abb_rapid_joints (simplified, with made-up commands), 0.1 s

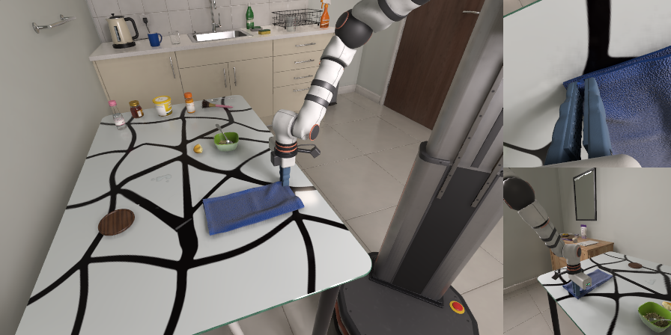R joints -44 47 77 58 -38 32, 88 -480 23, 0 0 -100, 73 68 0, 7. Torso joints 928. Camera 692 -250 553, -70 -40 -59, -47 88 -5
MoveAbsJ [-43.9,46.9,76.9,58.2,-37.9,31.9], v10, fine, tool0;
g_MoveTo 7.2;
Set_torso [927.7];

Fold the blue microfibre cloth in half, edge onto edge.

MoveAbsJ [-44.0,47.2,76.3,59.2,-37.6,31.0], v40, fine, tool0;
g_MoveTo 0.4;
